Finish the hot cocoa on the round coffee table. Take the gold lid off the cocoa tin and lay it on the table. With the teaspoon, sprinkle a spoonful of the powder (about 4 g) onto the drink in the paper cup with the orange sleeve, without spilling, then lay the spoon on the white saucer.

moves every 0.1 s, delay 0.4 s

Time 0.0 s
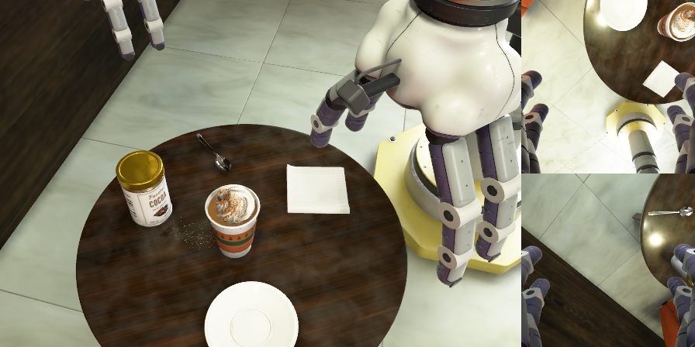C549 R431625459500600500551500414202t529383735i529616735m471616735r471384735e473559567 L540611341500600500449500586202t529617735i529383735m471383735r471617735e653546311

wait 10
Le502493502
Le504483506
Le505476509
Le506474510
Le506472512
Le506474512
Le505475513
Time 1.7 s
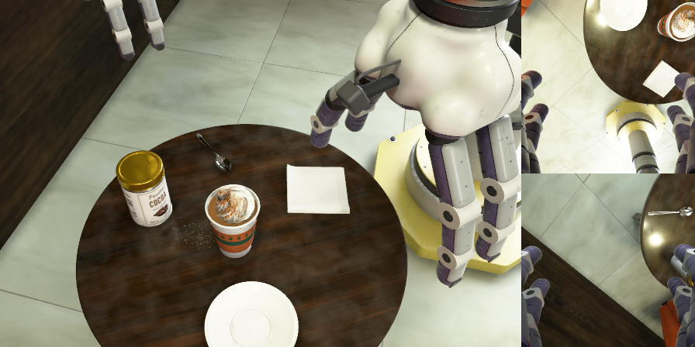C549 R431625459500600500551500414202t529383735i529616735m471616735r471384735e473559567 L540612341500600500449500586202t529617735i529383735m471383735r471617735e653543312

Le505475514
Le504475515
Le503475516
Rt500501500i500499500m500499500r500501500 Lt500499500i500501500m500501500r500499500e503476517
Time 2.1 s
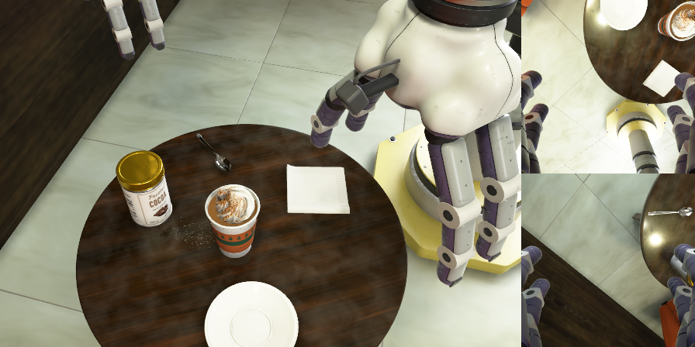C549 R431625459500600500551500414202t529383735i529616735m471616735r471384735e473559567 L540611341501600500449500586202t529617735i529383735m471383735r471617735e655532317

Rt500512500i500488500m500488500r500512500 L498499502501499501500t500488500i500512500m500512500r500488500
R499500499 L496499505503498502500
R497500496t500510500i500489500m500489500r500511500 L491500510506496504500t500489500i500511500m500511500r500489500
R496500494t500506499i500490499m500490499r500510499 L486500517510494506500t500494500i500511500m500511500r500489500
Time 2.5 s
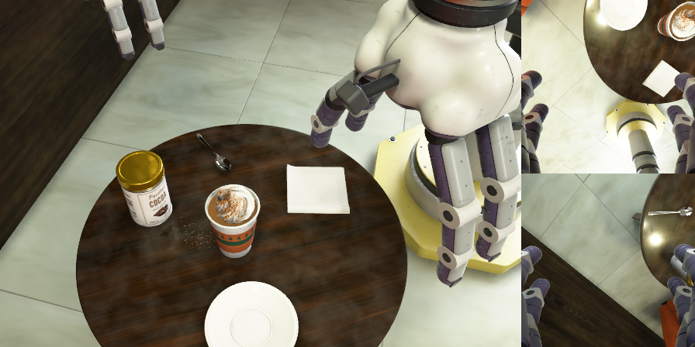C549 R431625459500600500551500414202t529383735i529616735m471616735r471384735e473559567 L540612341501600500449500586202t529617735i529383735m471383735r471617735e656522324

R494500493t500505500i500489500m500489500r500511500 L480500523514491508500t500495500i500511500m500511500r500489500
R493500491500501500500t500506500i500489500m500489500r500511500 L475501528517489510500t500495500i500511500m500511500r500489500
R492499490t500507500i500489500m500489500r500511500 L473501531520487512500t500493500i500511500m500511500r500489500
R492499490t500508500i500489500m500489500r500511500 L473501533521487513500t500492500i500511500m500511500r500489500
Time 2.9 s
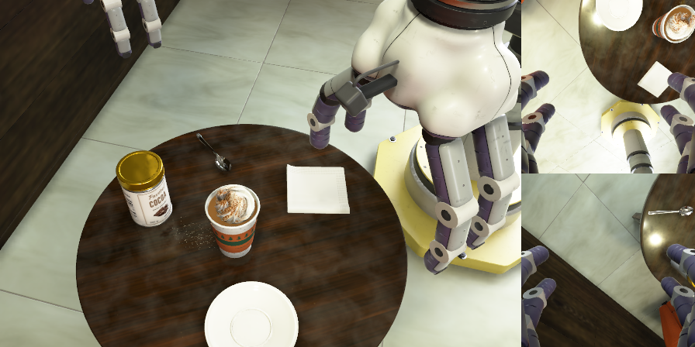C549 R431625458500600500551500414183t529395735i529604735m471604735r471396735e473559567 L538611343498600505446495584183t529605735i529396735m471396735r471604735e657520325

R492499490t500508500i500489500m500489500r500511500 L473502532522487513500t500492500i500511500m500511500r500489500e516527475
R492500490500501501500t500509500i500489500m500489500r500511500 L473502532523487513500t500492500i500511500m500511500r500489500e517529475
R491500490t500509500i500488500m500488500r500512500 L475502530523487514500t500491500i500511500m500511500r500489500e519532474
R492500490t500509500i500489500m500489500r500511500 L476502528522487514500t500491500i500511500m500511500r500489500
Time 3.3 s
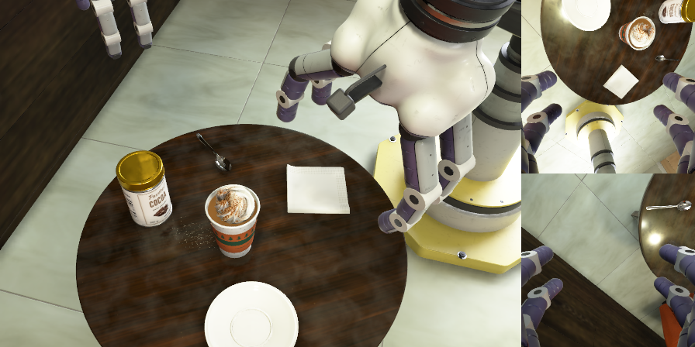C549 R428625454501600500550500414162t529403735i529591735m471591735r471409735e472559562 L527611356483596524436471571163t529597735i529409735m471409735r471591735e658527319

R492501490t500509500i500488500m500488500r500512500 L477502528522487514500t500491500i500511500m500511500r500488500
R492500490t500509500i500488500m500488500r500512500e501497489 L477502528523486514500t500491500i500505500m500505500r500495500
R492499489500501501500t500510500i500489500m500489500r500511500e501497487 L479503526523486514500t500490500i500505500m500505500r500495500
R491499490t500510500i500495500m500495500r500505500e501497487 L480504524522487514500t500490500i500504500m500504500r500496500
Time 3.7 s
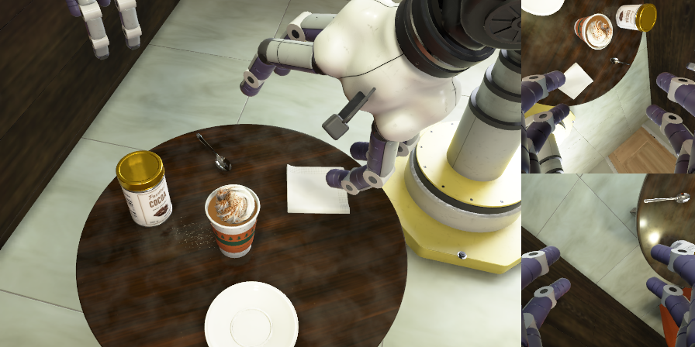C549 R424624450501600500550500413137t529414735i529577735m471577735r471423735e472559556 L515611370462581545432442545138t529586735i529422735m471422735r471578735e663537311

R492500489t500510500i500497500m500497500r500504500 L481504524522486514500t500491500
R492500490t500511500 L482504523522486513500t500499500i500505500m500505500r500494500
R492500490t500502499i500493499m500493499r500507499 L483504522521485512500t500492499i500516498m500516498r500484498
R492500490499501501500t500508499i500482498m500482498r500517498 L484505520520484510500t500497499i500505499m500505499r500496499
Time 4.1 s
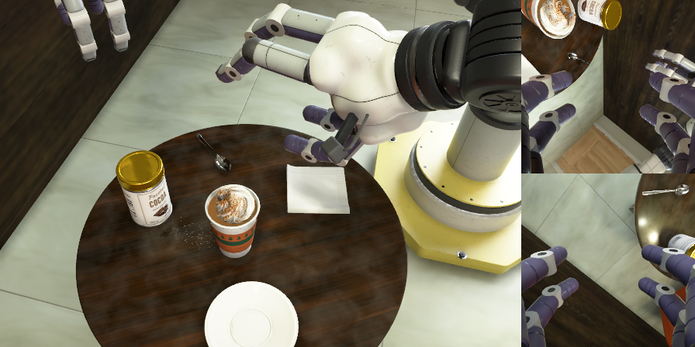C549 R421624446501600500549500413112t529426735i529563735m471563735r471437735e472558550 L504611382439557556438422512118t529575735i529431735m471432735r471568735e667550303

R492500490t500504500i500495500m500495500r500504500 L486504519519483506500t500489499i500510499m500510499r500491499e483515503
R492499490500501501500t500503501i500505501m500505501r500495501 L487506518518481503500t500501500i500491501m500490501r500510501e475500510
R492500490 L486509516517480500500e467493516
R491499490t500499500 L486508516516479499500m500491501
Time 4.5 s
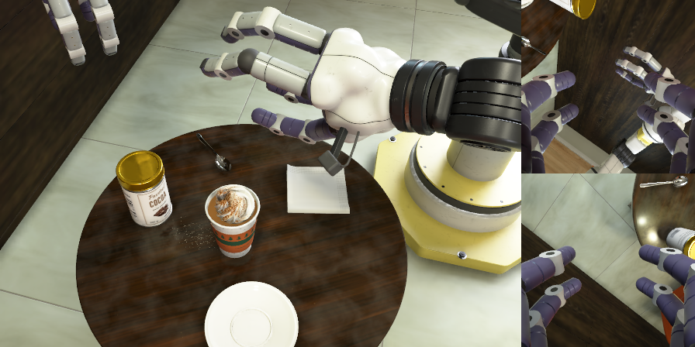C549 R417624441501600500549500413096t529438735i529560735m471560735r471441735e472558543 L494611392421529554453415476103t529568735i529439735m471439735r471561734e666564299

R491500489 L486512515516479497500i500496500
R491502490500501502500 L485516513515479497500m500499500r500501500
R493500489 L484517514515479497500
R494499489 L484516514516479497500e450513532
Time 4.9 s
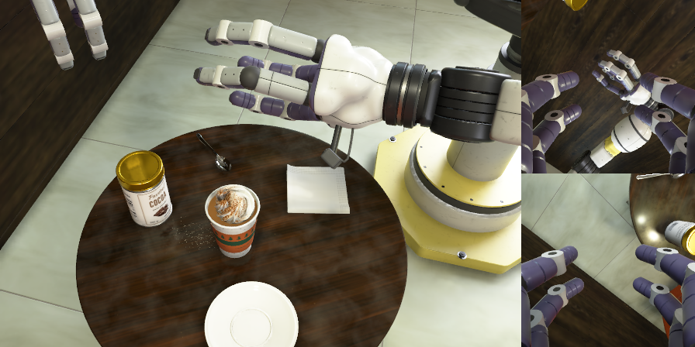C549 R414624437501600500548500412091t529440735i529557735m471557735r471443735e473558537 L487613398408513536468424444098t529563734i529439735m471439735r471561734e657566302

R499501486 L484517512516479497500e451517534
R504503483 L484519511516478497500
R510502479500501501500e504498487 L484519510515478497500
R516502477e505496490 L485520510515478497500
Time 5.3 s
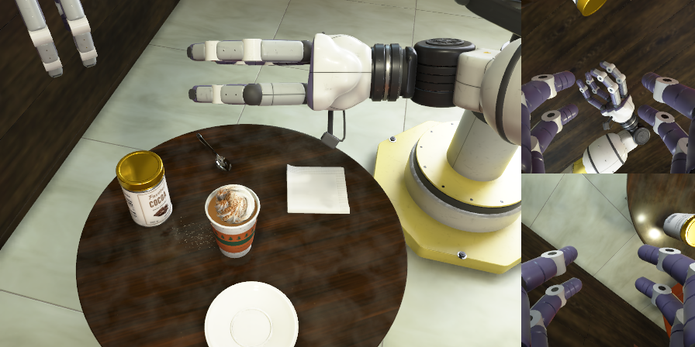C549 R410624433501600500547500412093t529440734i529559735m471559735r471441735e474559529 L481618402401511510485441420103t529564734i529436735m471435735r471565735e639568312

R521504475e504497490 L485522509515478497500
R524505474e503501490 L486522508516478497500
R524505473e504500490 L487522506515479498500
R524504473 L489522505515479498500
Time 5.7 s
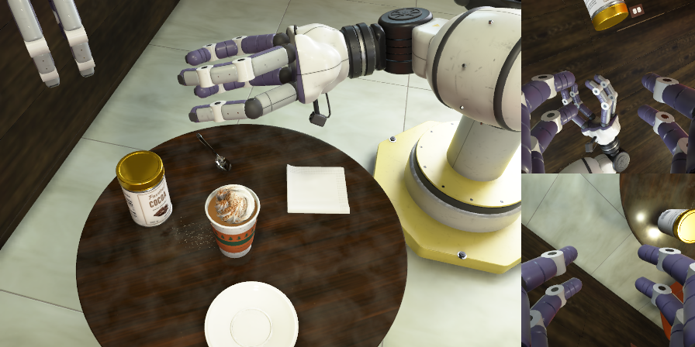C549 R412625426501600500547500412093t529440734i529559735m471559735r471441735e476559522 L474626405403517484509462408103t529565734i529435735m471435735r471565735e620577326

R525504472 L490525503514480498500
R524506473 L490528501512482498500
R524505474 L492530499508486499500
R524503474e506498485 L494533498505488500500e489522525
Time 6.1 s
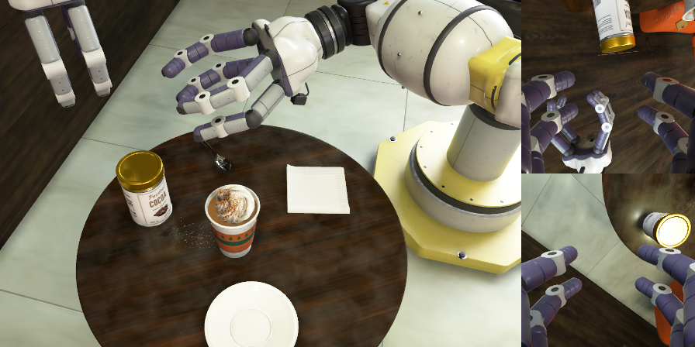C549 R421627415500600501546501411093t529440734i529559735m471559735r471441735e477559517 L468635406412527461535483408103t529564734i529435735m471435735r471565735e605590342

R524504473e507498484 L495534496503491500500e492520520
R523505474e507500483 L496532496502494500500e495519515
R522505475e506502484 L498528496501496500500e498517510
R519504479e506501486 L499521497500497501500e499512507
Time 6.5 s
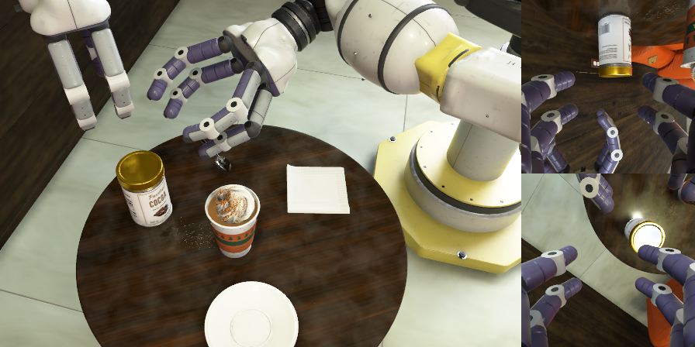C549 R431629404500600501546501411093t529440734i529559735m471559735r471441735e479559510 L465647406426539445558497419103t529565734i529435735m471435735r471565735e596602356

R515502483 L500513498
R511502488 L500507499
R506502493
R502500498 L500500500
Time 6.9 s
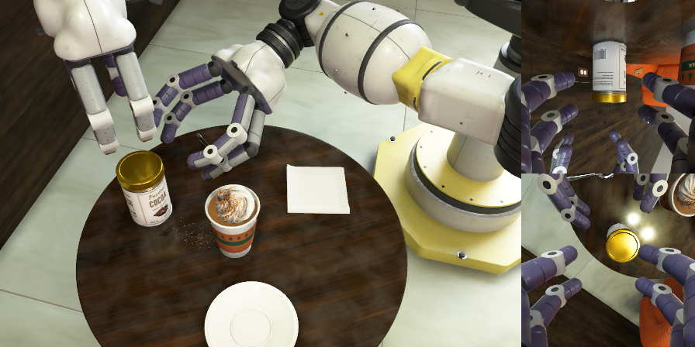C549 R441631393500600501546501411093t529440734i529559735m471559735r471441735e483559502 L464661403432541439567500426103t529565734i529435735m471435735r471565735e594610364

R500500500
hold
hold
R500501500 L498501499
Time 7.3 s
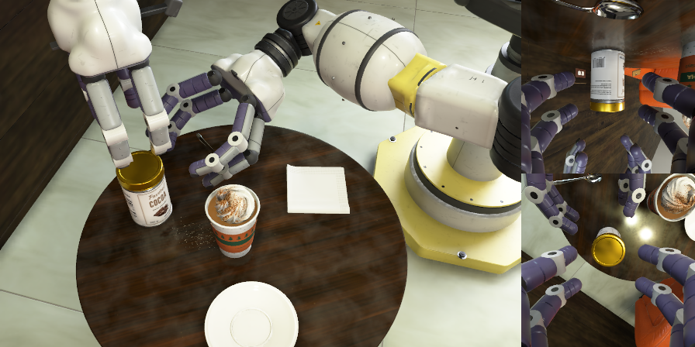C549 R446631387500600501546501411093t529440734i529559735m471559735r471441735e485559497 L464664403433540438568500427103t529565734i529435735m471435735r471565735e593612365

R500503500 L496503496
R500506500 L491506492
R500509500 L487508487
R500511500 L484510484
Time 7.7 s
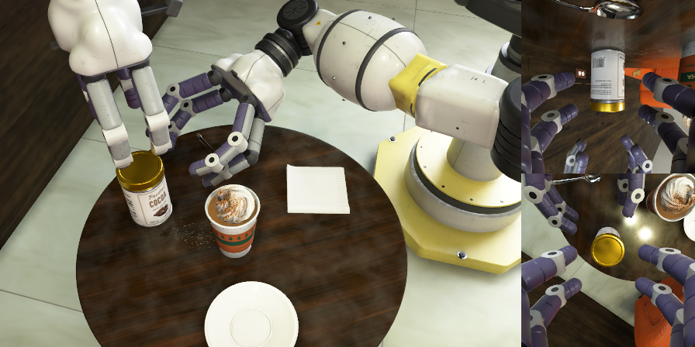C549 R446631387500600500546500411093t529440734i529559735m471559735r471441735e484560498 L463664403433540438568500427103t529565734i529435735m471435735r471565735e594612365

R501513500 L482511482t500499500i500501500m500501500r500499500
R501513500 L481510482t500498500i500503500m500503500r500497500
R500514500 L482507484t500494500i500508499m500508499r500492499e500500500
R500514500 L485505487t500498500i500503500m500503500r500497500
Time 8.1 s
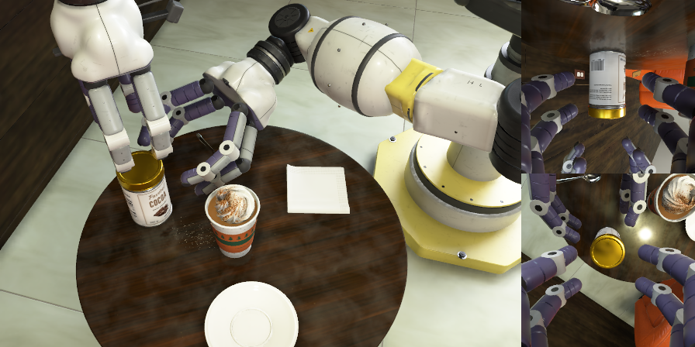C549 R446634387500600500546500411093t529440734i529559735m471559735r471441735e484561498 L459667398433540437568500427103t529565734i529435735m471435735r471565735e594613365

R501514500e498504502 L489503490t500493499i500509499m500509499r500491499
R501512500e499501503 L493502493t500500501i500499500m500499500r500501500
R501509500e499501503 L495500496t500501500
R500505500e499503502 Li500496501r500504501
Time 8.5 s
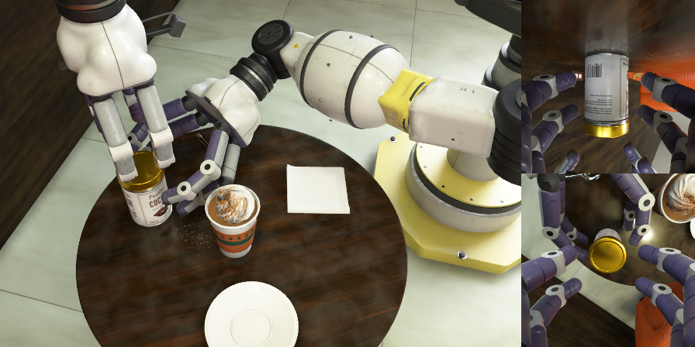C549 R447640387500600500546500411093t529440734i529559735m471559735r471441735e483564499 L451671391434540437569500427095t529561734i529440734m471440734r471560734e593615366

Lt500501500
L500500500500500500500
Lt500499500i500501500m500501500r500499500
Lt500488500i500512500m500512500r500488500
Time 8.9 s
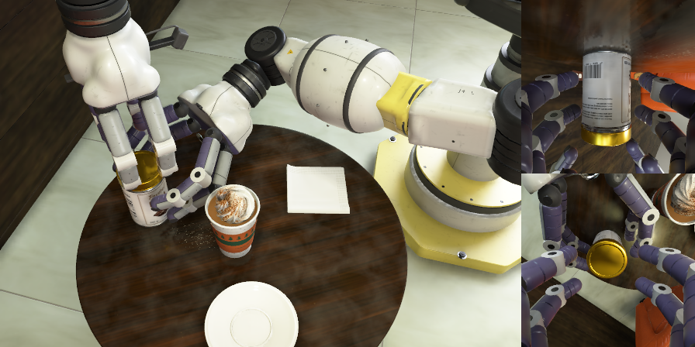C549 R447644387500600500547500411093t529440734i529559735m471559735r471441735e482565499 L448671388433540438568500427094t529560735i529441734m471441734r471559734e593615366

R500501500
Lt500488500i500512500m500512500r500488500
Lt500488500i500512500m500512500r500488500
Lt500488500i500512500m500498500r500488500
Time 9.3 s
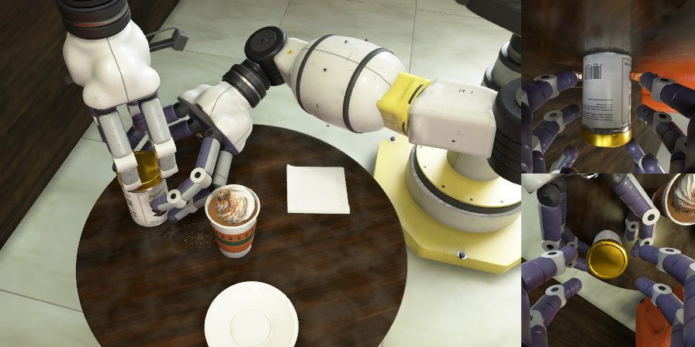C549 R447645387500600500546500411093t529440734i529559735m471559735r471441735e482566499 L448672388433541438568500427095t529560734i529440735m471440734r471560735e593615367

Lt500498499i500504499m500503499r500496499
Lt500495498i500511497m500511497r500491497
Lt500492497i500519495m500520496r500486496
Lt500490497r500484496
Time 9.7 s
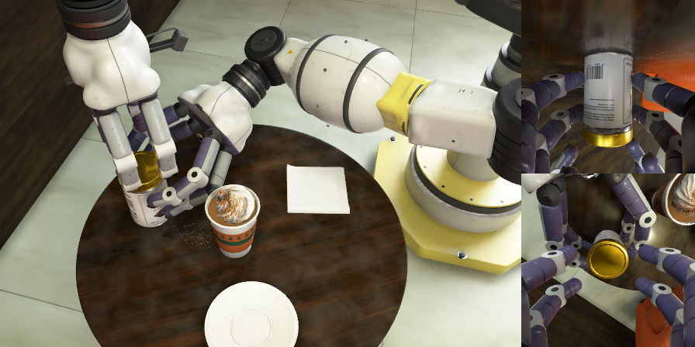C549 R447645387500600500546500411093t529440734i529559735m471559735r471441735e482566499 L448672388433541438568500427069t529547735i529452735m471452735r471548735e593615367

Li500517496m500516497
hold
hold
hold
hold
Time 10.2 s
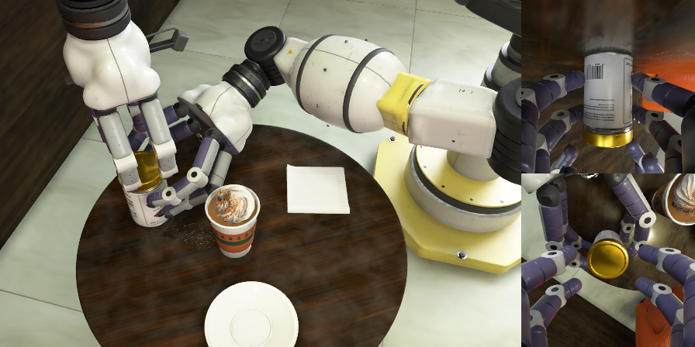C549 R447645387500600500546500411093t529440734i529559735m471559735r471441735e482566499 L448672388433541438568500427068t529546734i529453735m471453734r471547735e593615367

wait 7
R500501500500494500500t500501500i500499500m500499500
R500501500500486500500
R500502500500476500500
R500503500500468500500e499504502
R500504500500463500500
R500503500500462500500e499504500
R500503499500461500500
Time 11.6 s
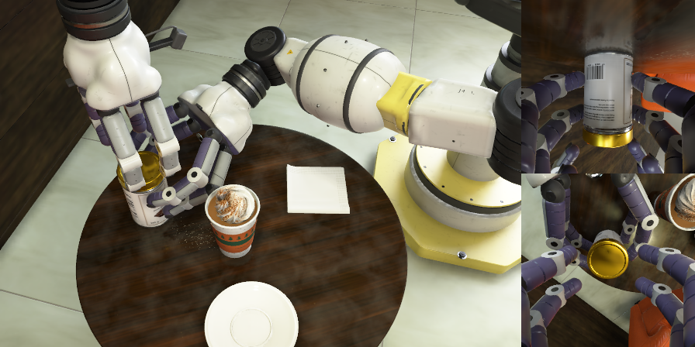C549 R447645387500600500555500417092t529441734i529559735m471559735r471441735e482566499 L448672388433541438568500427068t529546734i529453735m471453734r471547735e593615366

R500503499500461500500e500503500
R500503499500461501500
R500502500500462501500
R501503500500461500500e500501501
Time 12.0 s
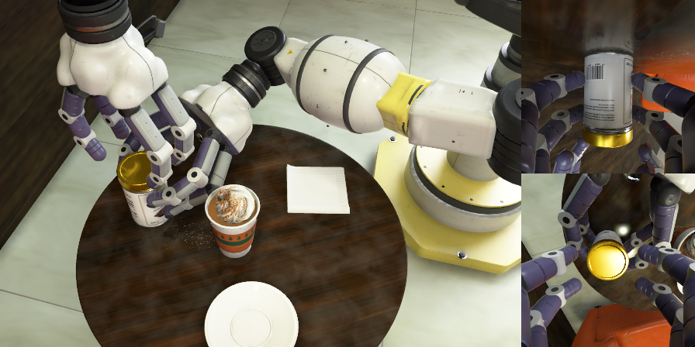C549 R447647387500600500590500456092t529441734i529559735m471559735r471441735e481568499 L448672388433541438568500427068t529546734i529453734m471453734r471547735e593615366

R500505500500463500500
R500506499500468500500
R500511499500474500500i500499500m500499500r500501500
R500515500500485501500t500504500i500494499m500494499r500506499
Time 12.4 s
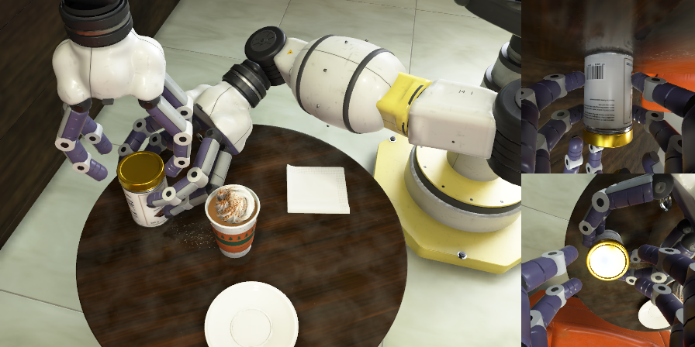C549 R447648387500600500599500514092t529441734i529559735m471559735r471441735e481570499 L448672388433541438568500427068t529547734i529453734m471453734r471547735e593615366

R500516500500494501500t500501500i500499500m500499500r500501500
R500517500t500505499i500493499m500493499r500507499
R500515500t500501500i500501500m500501500r500499500e499503502
R500507500t500500501e499501503
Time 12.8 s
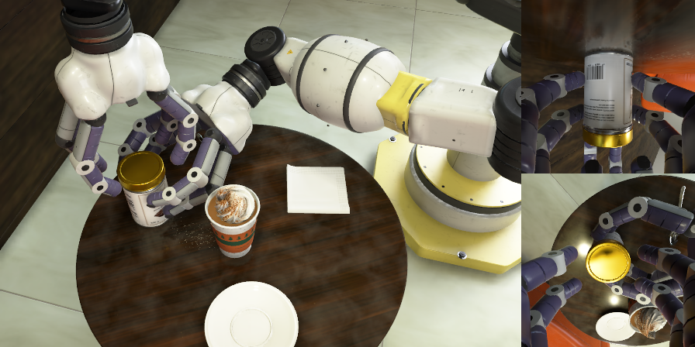C549 R447651386501600500580499560092t529441734i529558735m471558735r471441735e481573499 L448672389433541438568500427068t529546734i529453734m471453734r471547735e594614367

R500502500t500505500i500495499m500495499r500505500e499501503
Rt500512490i500488489m500488489r500512490e500499502
Rt500513488
Rt500510485i500487479m500487479r500513478
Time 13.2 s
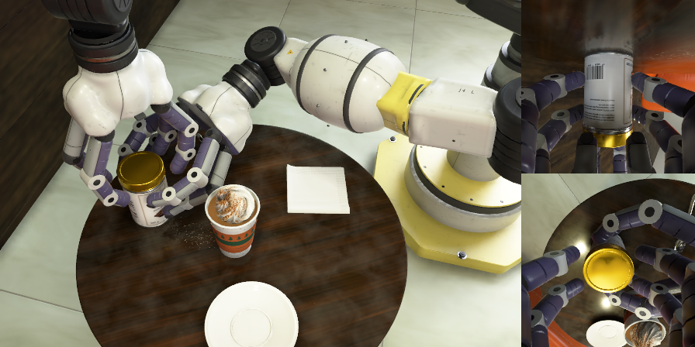C549 R447658387500600501577500564083t529445734i529553734m471553734r471446734e480576499 L448672388433541438568500427068t529547734i529453734m471453734r471547735e594615367

Rt500509494i500497501m500498501r500503500
Rt500507503i500490502m500492503r500508503
Rt500511505i500484504m500486505r500514506
Rt500511502i500478497m500479497r500517499
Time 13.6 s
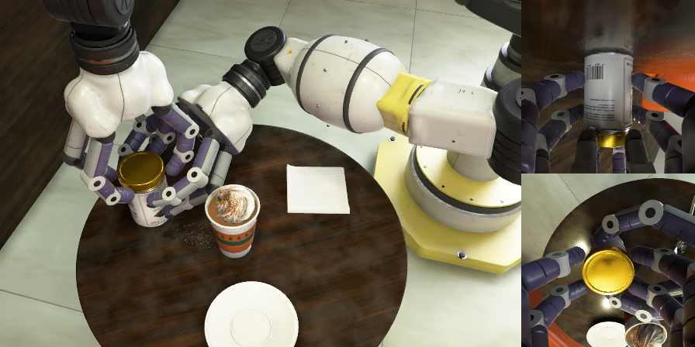C549 R447658387500600500577500564065t529454727i529546726m471544726r471455727e480575500 L448671388433540438568500427068t529547734i529453734m471453734r471547735e593615366

Rt500513497m500481495r500518496
Ri500481495
R500501500500500500500
hold
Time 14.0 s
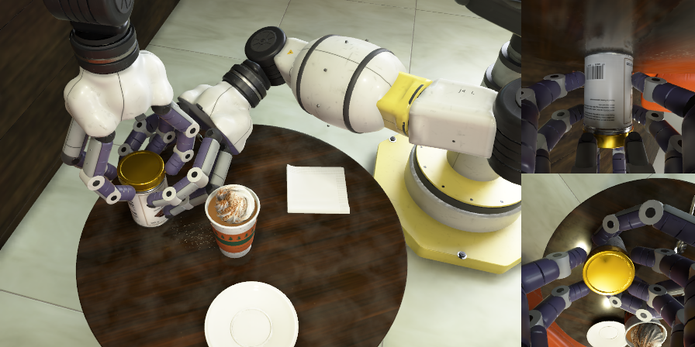C549 R447658387500600500577500564063t530456727i529545727m471544726r471457727e480575500 L448672388433541438568500427068t529547734i529453734m471453734r471547735e593615366

hold
hold
hold
hold
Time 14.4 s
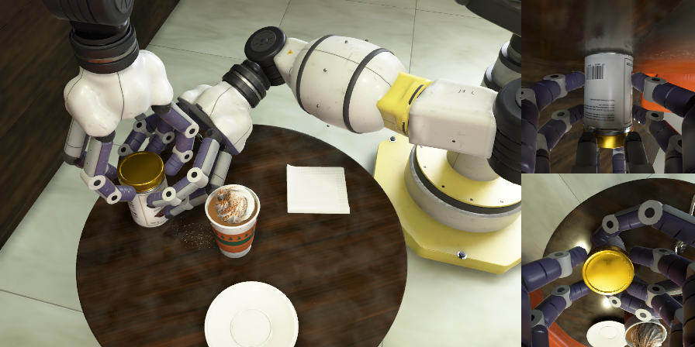C549 R447658387500600500577500564061t530457728i529543727m471542726r471457728e480575500 L448672388433541438568500427068t529547734i529453734m471453734r471547735e593615366

R500500499
R500498499
R500495500
R500492500
R500490500
R500489500
R500487500
R500481501
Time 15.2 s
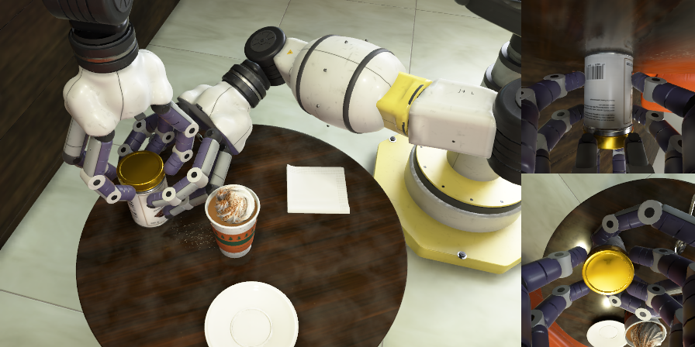C549 R447657387500600500577500564061t530457728i529543727m471542726r471457728e480575500 L448672388433541438568500427068t529547734i529453734m471453734r471547735e593615366

R498476503
R493474508
R488477514e499486509
R486483516
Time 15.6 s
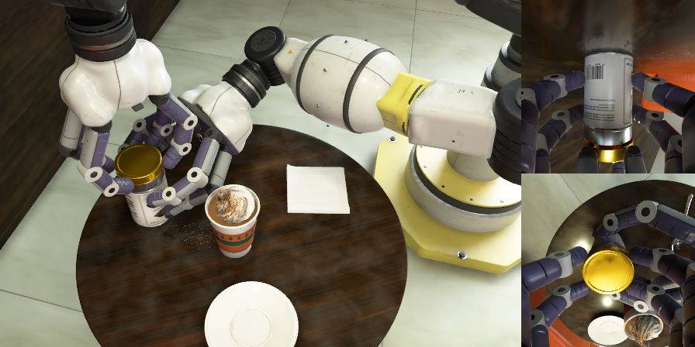C549 R447652387500600500577500564060t530457728i529543727m471542726r471458728e480573500 L448672389433541438568500427068t529547734i529453734m471453734r471547735e593615367

R488486515
R492492510
R496497505
hold
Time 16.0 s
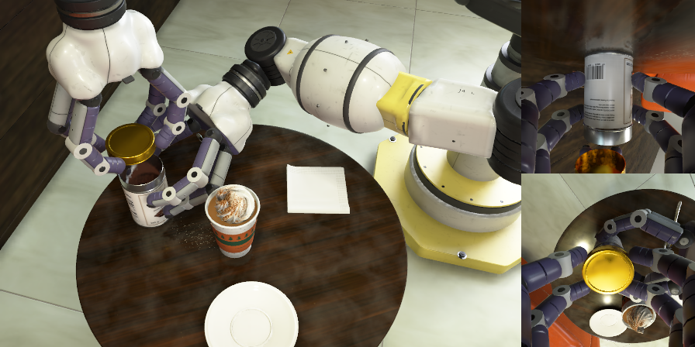C549 R444642390500600500577500564060t530457728i529543727m471542726r471458728e480568502 L448672388433541438568500427068t529547734i529453734m471453734r471547735e593615366

hold
hold
R499499501 L501497501
R499499502 L503494503
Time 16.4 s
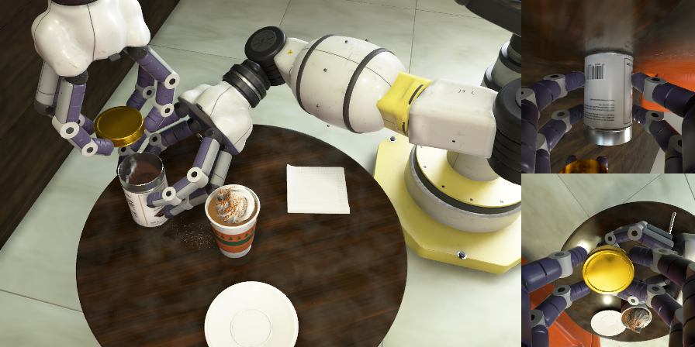C549 R441638394500600500577500564060t530457728i529543727m471542726r471458728e479567505 L448672388433541438568500427068t529547734i529453734m471453734r471547735e593615366

R498498504 L508489506500501500500
R497498506500501500500 L514486509500502500500
R496498508 L522485513500503500500
R495498509500501500500 L529486518500505500500e508490479
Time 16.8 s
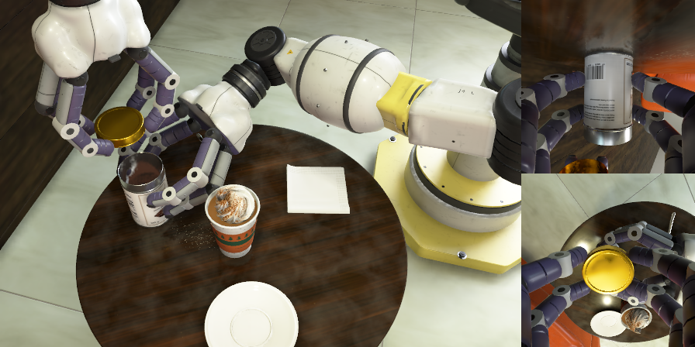C549 R441638394500600500577500564060t530457728i529543727m471542726r471458728e479566505 L448671389433541438568500427068t529547734i529453734m471453734r471547735e593615366

R495498509500501500500 L534488520499506499500e510490477
R496498509500502499500 L538489519498507499500e511490476
R498502510 L540491516496508498500e511489477
R502508511 L541492511494508496500e511486478
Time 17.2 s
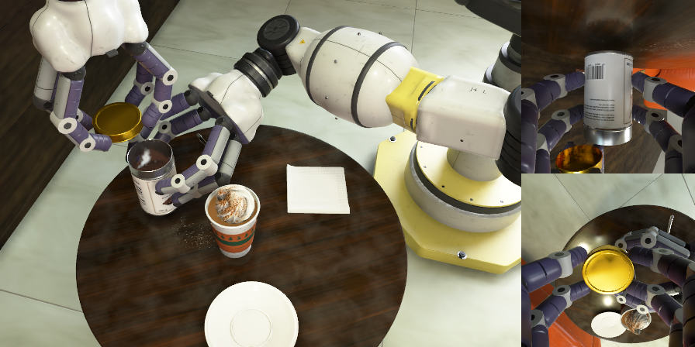C549 R439637397500600500577500563060t530457728i529543727m471542726r471458728e479566507 L454666393431541440566500424068t529547734i529453734m471453734r471547735e595612361

R508517514t499513496i501481495m501483496r501517495 L542493504490508493500e511480479
R514525515 L544494499486508492500
R517533517e491511525 L545494496484508492500
R518540516e492513524 L545495495484507491500
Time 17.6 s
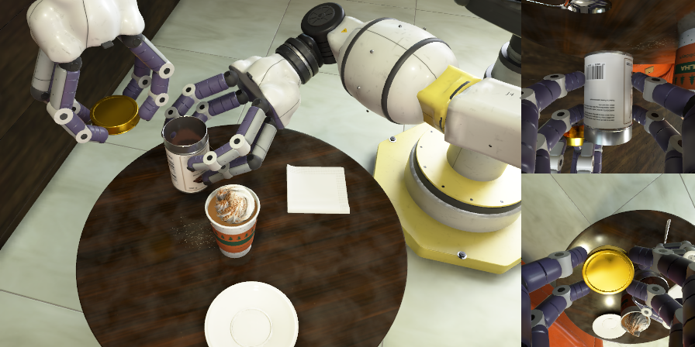C549 R438637401500600500579500562060t530457728i529543727m471542726r471458728e477566511 L470661402424539448556498417068t529547734i529453734m471453734r471547735e601608350

R515542513 L541493494483506491500
R511544510 L535493493483506491500
R508551507 L528495491482505492500
R504550504e497520504 L521495489482503493500
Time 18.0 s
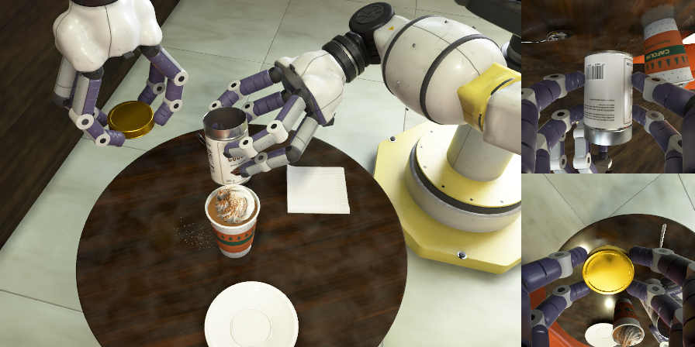C549 R443647407499600500579501562060t530457728i529543727m471542727r471458727e473570521 L489658403420537453542478412068t529547734i529453734m471453734r471547735e606599340

R503542502e498516502 L516492489481502494500
R503533501 L514492488481502494500e495472511
R502524501 L512494488481502494500e495472512
R501515501 L512493488481502494500
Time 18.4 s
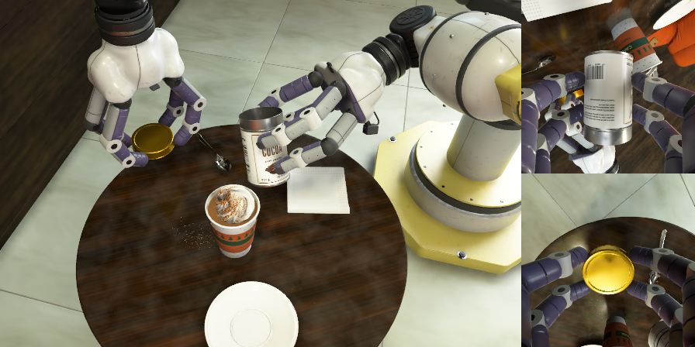C549 R448667411500600500579500562060t530457728i529543727m471542727r471458727e471579527 L504655400419534453528452417068t529547734i529453734m471453734r471547735e610587335

R500511501 L513494488481503494500
R500508500t500510498i501486497m501487497r501513497 L513493488481503494500
R500503499t500503499i500495499m500495499r500504499 L512493489483502495500
Rt500499502i500501502m500501502r500499502 L510495490485501496500
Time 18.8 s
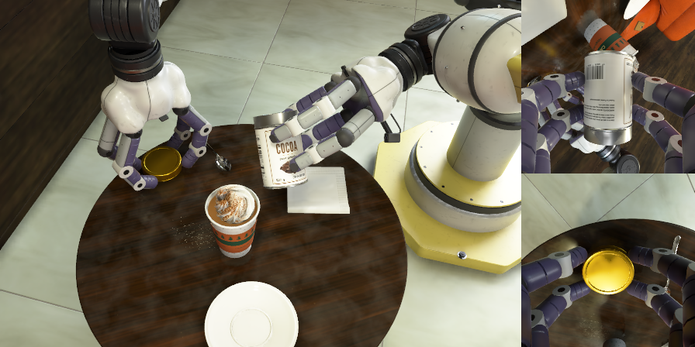C549 R449682412501600501579499562060t530457728i529543727m471542727r471458727e470585527 L510652395418526449519429432068t529547734i529453734m471453734r471547735e610575338

R500502500500500500500t500496507i500502507m500503507r500497507 L507497492489501497500
Rt500494507i500504507m500504507r500495507 L504497496493500498500
R500502501t500492506i500507507m500507507r500492506
R501502501t499492502i500510504m500510504r500490503 L500500499
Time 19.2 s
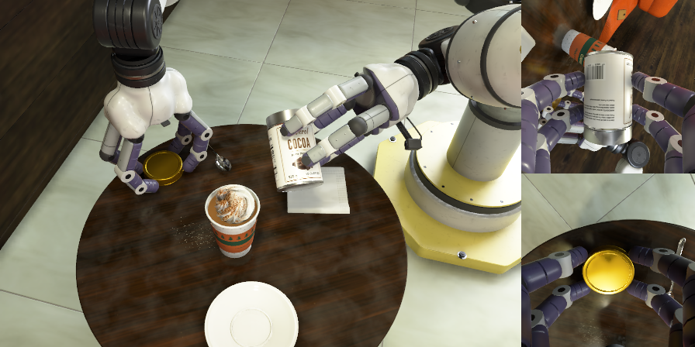C549 R449685412500600500579500562061t530457728i529544727m471543727r471458727e470586527 L516648391416518448510412453068t529547734i529453734m471453734r471547735e609564341

R501500501t499492501i500511503m500512503r500489502
R501497501t499496500i500511502m500511502r500490502
R500492500t500500499i500508501m500508501
R500487500t500502500i500503500m500503500r500500499
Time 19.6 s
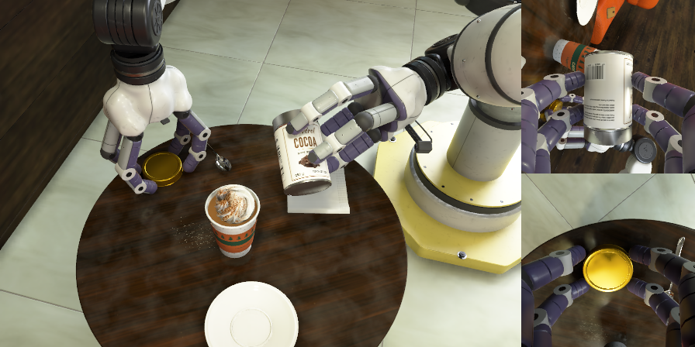C549 R449683412500600500579500562067t530452734i529545733m471544733r471455734e470586527 L518647389416515448506407463068t529547734i529453734m471453734r471547735e609561343

R500487500t500502499i500497498m500497498r500504498
R500491501i500495498m500495498
R500496500
Rr500501500
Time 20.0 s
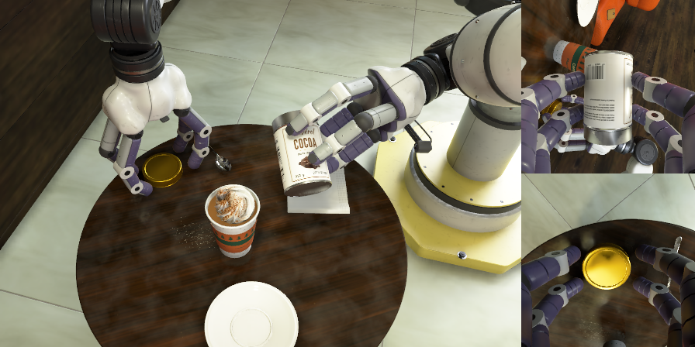C549 R449682412500600500579500562085t529446735i529557736m471556736r471443736e470585528 L518647388417515447507407463068t529547734i529453734m471453734r471547735e609561343

Rr500501500
hold
Rt500505498i500494497m500494497r500506497
R501498502t500511486i500488485m500488484r500512484
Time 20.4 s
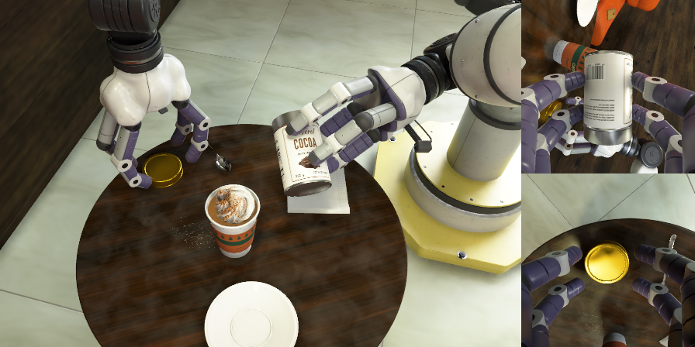C549 R449677412500600500579500562080t529448734i529553734m471553735r471447735e470584528 L518647388417515447507407463068t529547734i529453734m471453734r471547735e609561343

R502496505t500511485i500489485
R504493510t500511481i500488481m500488481r500512481
R506492515500501500500t500510488i500490488m500490489r500510489e498492516
R508493519i500490493m500490493r500510493
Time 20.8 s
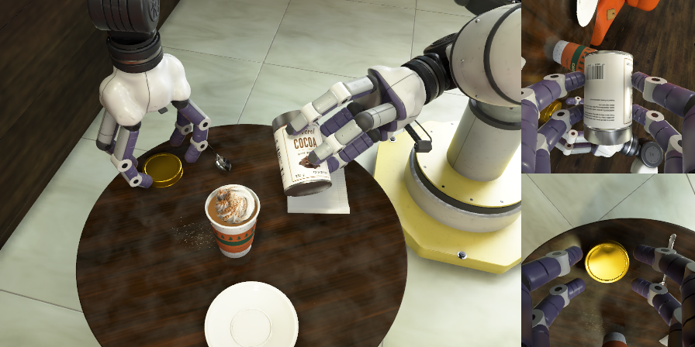C549 R449677412500600500579500562074t529450733i529550733m471549733r471450733e470584528 L518647388417515447507407463068t529547734i529453734m471453734r471547735e609561343

R508494521500501499500i500492498m500492498r500509498
R508498522500502499500t500502499m500494499r500506499
R508500522t500503500i500494500m500495500r500505500
R509501522501502499500t500506500r500503500
